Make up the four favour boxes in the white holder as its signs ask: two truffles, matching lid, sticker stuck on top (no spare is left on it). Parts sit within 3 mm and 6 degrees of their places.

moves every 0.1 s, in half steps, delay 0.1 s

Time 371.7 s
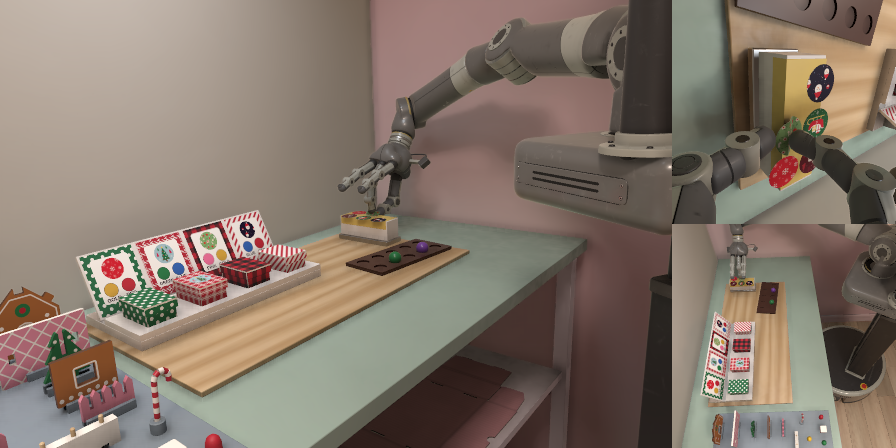C515 R522574579461581456447441439011t500481675i530610668m500514676r470610669e591488525

Rt500502500i500496502m500498500r500495502
R500496500t500502500m500498500r500496502
R498486497t500502499m500497499
R495476494t500502499i500498501
R494472492t500502500m500498500
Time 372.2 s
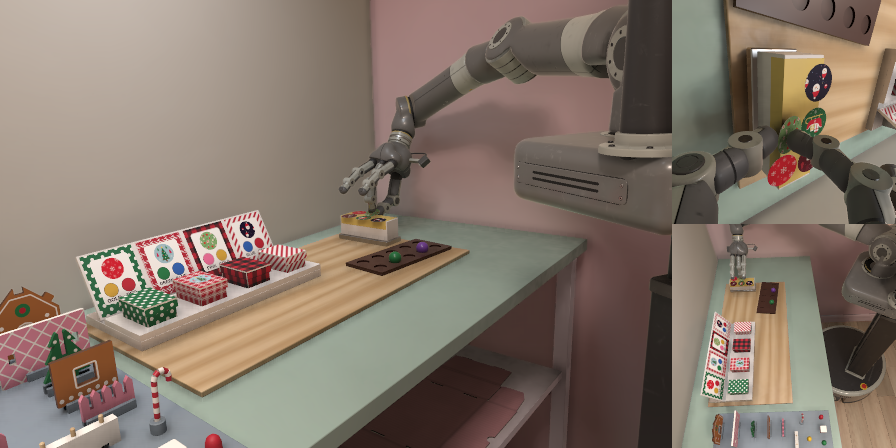C515 R521573578461581456447441439006t500483675i530604672m500512676r470603672e591487525

R495480494t500502501i500521485m500500502r500522485
hold
R500498500t500502501m500499502
Rt500503501m500497501
R500500500t500504500m500496500
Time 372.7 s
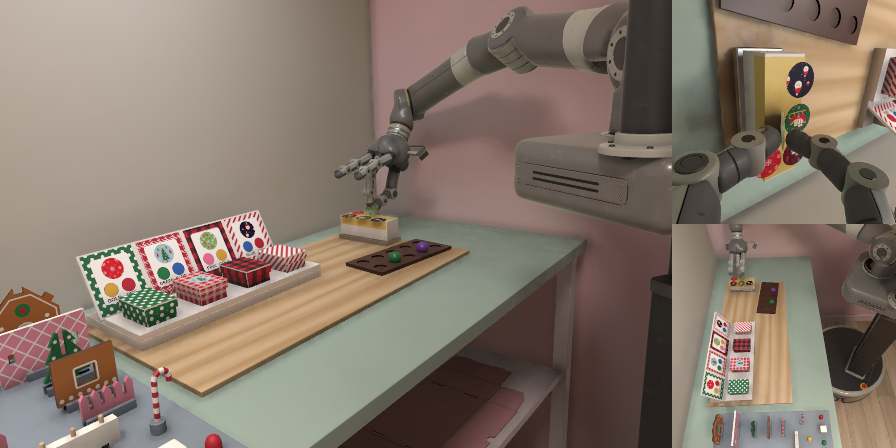C515 R521569577461581456447441439003t500485675i530623659m500512678r470623659e592483525

Rt500504500m500496500
Rt500501500m500499500
Rt500502499i500498502m500495498r500499501
Rt500504498i500493506m500492496r500494505
Rr500491507
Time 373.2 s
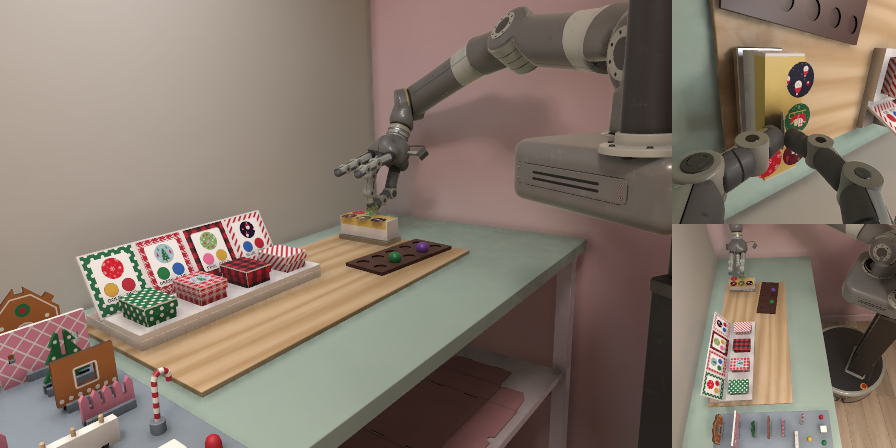C515 R521569577461581456447441439000t500487676i530624657m500509679r470624657e592483525

Rt500505498i500492506m500492497r500492507
Ri500492506r500492506
Ri500492506r500492506
Ri500492505
R496500495502500499500i500492505r500495503
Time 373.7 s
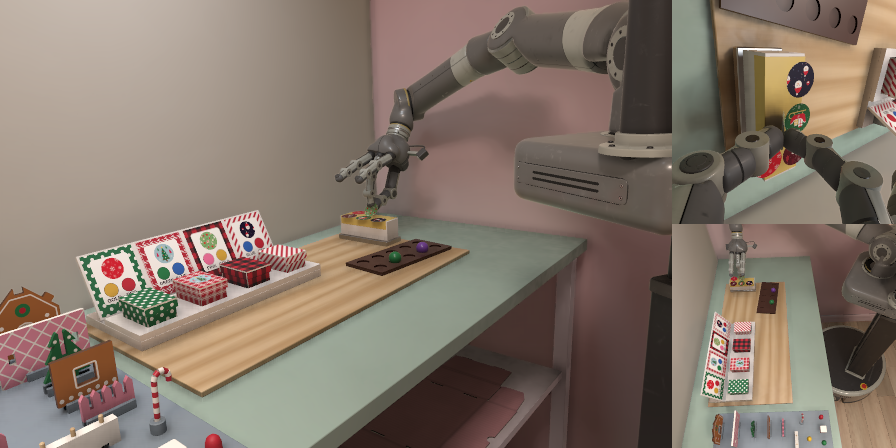C515 R521569577461581456447441439000t500488676i530613666m500508678r470612667e592483525

R489500486505498496500i500493504r500497502
R489502486508498491500i500493504r500497502
R498508497513500488500r500497502
R502510503518500484500i500496502r500498501
R505508504524500479500
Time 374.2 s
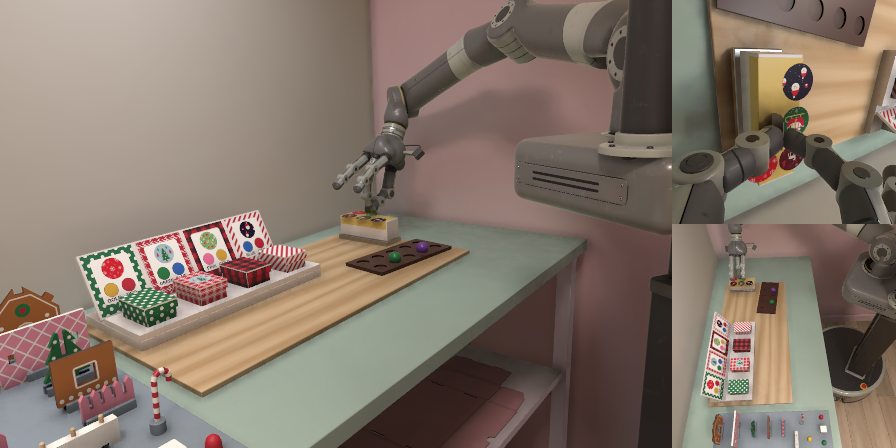C515 R519570575466586461444448435000t500488676i530602673m500508678r470607671e592477524

R503506500528500477500
R500506497529500476500r500498501
R498508497528500474500
R496510495528500474500
R494512492526500475500
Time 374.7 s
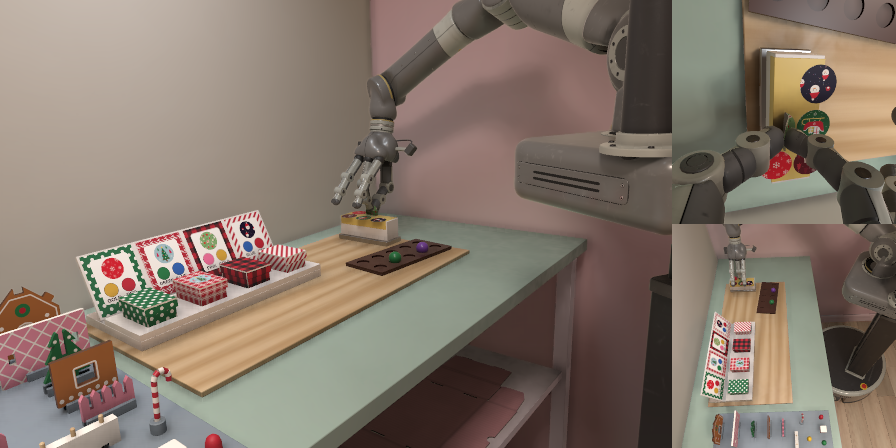C515 R520571576486598484436478426000t500489675i530600674m500509678r470604672e586461518

R493508490526500475500r500498501
R496500495523498480500
hold
R500502500503500498500
R503504500
